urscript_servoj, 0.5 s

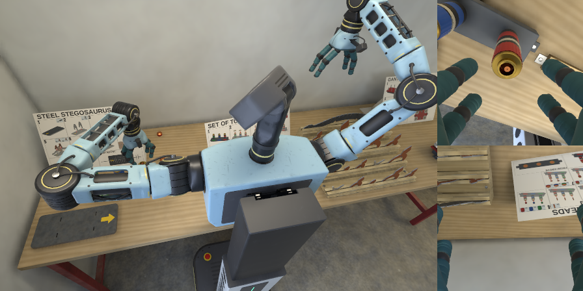R joints 7 140 24 86 144 -115 -73, 328 -341 532, 0 0 -100, 0 100 0, 112, tips 19 -66 131, 19 66 131, -19 66 131, -19 -66 131. L joints 50 101 -46 129 -79 90 -32, 324 374 198, -5 -2 -100, 45 -89 0, 55, tips 18 35 132, 19 -36 131, -19 -35 131, -19 35 131. Torso joints 776. Base. Camera -313 217 922, 66 -17 -74, -20 -98 5
servoj([0.1282, 2.4376, 0.4200, 1.5048, 2.5109, -2.0130, -1.2707]) # right
rq_move(0) # right
set_thumb([0.019, -0.066, 0.131]) # right
set_index([0.019, 0.066, 0.131]) # right
set_middle([-0.019, 0.066, 0.131]) # right
set_ring([-0.019, -0.066, 0.131]) # right
servoj([0.8641, 1.7714, -0.8009, 2.2551, -1.3805, 1.5752, -0.5666]) # left
rq_move(130) # left
set_thumb([0.018, 0.035, 0.132]) # left
set_index([0.019, -0.036, 0.131]) # left
set_middle([-0.019, -0.035, 0.131]) # left
set_ring([-0.019, 0.035, 0.131]) # left
set_torso([0.776])
set_base([0.000, 0.000, 0.0000])

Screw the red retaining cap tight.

servoj([0.1265, 2.4382, 0.4201, 1.5038, 2.5108, -2.0122, -1.2713]) # right
servoj([0.8707, 1.8303, -0.8276, 2.3090, -1.4085, 1.5020, -1.0223]) # left
rq_move(131) # left
set_thumb([0.018, 0.036, 0.131]) # left
set_middle([-0.019, -0.036, 0.131]) # left
set_base([0.000, 0.000, -0.0002])
